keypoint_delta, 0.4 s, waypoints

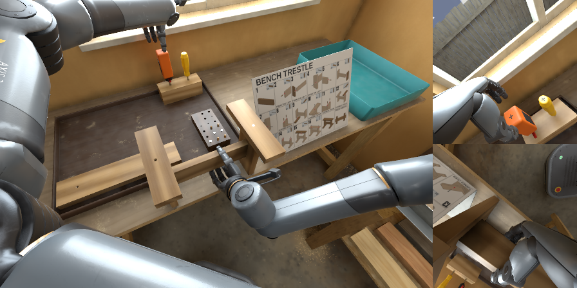R 12 519 328, -42 2 91, 2 100 -2, 63, tips 17 7 124, 27 86 125, 6 87 124, -16 87 121. L -206 363 736, 0 100 1, 43 1 -90, 61, tips 17 -8 123, 27 -86 125, 6 -86 124, -16 -86 121. Base. Camera 1465, 0 80 60, 100 0 0

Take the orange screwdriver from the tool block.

R500503498500517501500487499t505549487i501474497m497484497r496493500 L496523497504499495500500503t500500500i500500500m500500500r500500500
